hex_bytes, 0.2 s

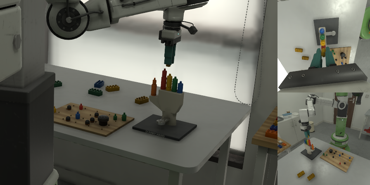R 142 383 1685, -1 100 0, -39 0 -92, 16. Base. Camera 651, 2 29 96, 100 -6 0

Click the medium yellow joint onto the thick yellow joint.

84B7F18468147F17B3FFF800800800
